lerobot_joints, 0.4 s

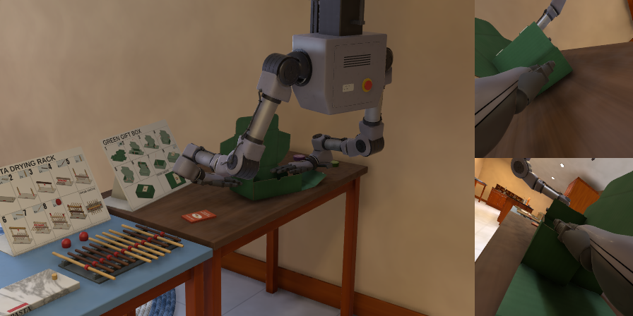R joints 3 7 80 79 -89 -88, 366 -99 810, -10 57 -82, 13 82 56, 29, tips 54 104 74, 30 143 97, 5 154 102, -20 145 98, -44 122 86. L joints 3 21 87 76 -90 -90, 381 242 820, 0 -30 -95, -2 95 -30, 28, tips 56 -104 74, 30 -143 97, 5 -152 104, -20 -145 97, -44 -122 86. Torso joints 551. Base. Camera -1662 1582 1707, 79 -55 -28, -57 -82 0
{"right_j1.pos": 3.2, "right_j2.pos": 7.2, "right_j3.pos": 79.7, "right_j4.pos": 78.9, "right_j5.pos": -89.0, "right_j6.pos": -87.7, "right_grip.pos": 30, "right_thumb_x.pos": 54.3, "right_thumb_y.pos": 104.2, "right_thumb_z.pos": 74.0, "right_index_x.pos": 30.3, "right_index_y.pos": 143.4, "right_index_z.pos": 97.0, "right_middle_x.pos": 5.0, "right_middle_y.pos": 153.6, "right_middle_z.pos": 102.1, "right_ring_x.pos": -20.1, "right_ring_y.pos": 144.6, "right_ring_z.pos": 97.7, "right_little_x.pos": -44.3, "right_little_y.pos": 122.0, "right_little_z.pos": 85.7, "left_j1.pos": 2.7, "left_j2.pos": 21.2, "left_j3.pos": 86.7, "left_j4.pos": 75.9, "left_j5.pos": -90.2, "left_j6.pos": -90.3, "left_grip.pos": 30, "left_thumb_x.pos": 55.9, "left_thumb_y.pos": -104.0, "left_thumb_z.pos": 74.0, "left_index_x.pos": 30.3, "left_index_y.pos": -142.9, "left_index_z.pos": 97.3, "left_middle_x.pos": 5.0, "left_middle_y.pos": -151.9, "left_middle_z.pos": 103.8, "left_ring_x.pos": -20.1, "left_ring_y.pos": -144.9, "left_ring_z.pos": 97.2, "left_little_x.pos": -44.2, "left_little_y.pos": -121.7, "left_little_z.pos": 85.6, "t1.pos": 551.1, "forward.pos": 0.0, "left.pos": 0.0, "turn_left.pos": 0.0}

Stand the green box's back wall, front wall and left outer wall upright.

{"right_j1.pos": 3.7, "right_j2.pos": 6.9, "right_j3.pos": 77.5, "right_j4.pos": 78.6, "right_j5.pos": -89.2, "right_j6.pos": -87.4, "right_grip.pos": 31, "right_thumb_x.pos": 54.6, "right_thumb_y.pos": 103.8, "right_thumb_z.pos": 74.1, "right_index_x.pos": 30.4, "right_index_y.pos": 143.4, "right_index_z.pos": 97.0, "right_middle_x.pos": 5.0, "right_middle_y.pos": 153.7, "right_middle_z.pos": 102.0, "right_ring_x.pos": -20.2, "right_ring_y.pos": 144.7, "right_ring_z.pos": 97.6, "right_little_x.pos": -44.4, "right_little_y.pos": 123.6, "right_little_z.pos": 81.4, "left_j1.pos": 2.3, "left_j2.pos": 21.5, "left_j3.pos": 87.5, "left_j4.pos": 76.5, "left_j5.pos": -90.0, "left_j6.pos": -90.0, "left_grip.pos": 31, "left_thumb_x.pos": 55.9, "left_thumb_y.pos": -104.0, "left_thumb_z.pos": 74.0, "left_index_x.pos": 30.6, "left_index_y.pos": -143.0, "left_index_z.pos": 97.2, "left_middle_x.pos": 5.0, "left_middle_y.pos": -154.3, "left_middle_z.pos": 100.4, "left_ring_x.pos": -20.4, "left_ring_y.pos": -145.0, "left_ring_z.pos": 97.1, "left_little_x.pos": -44.1, "left_little_y.pos": -122.2, "left_little_z.pos": 85.1, "t1.pos": 550.5, "forward.pos": 0.1, "left.pos": 0.0, "turn_left.pos": 0.0}
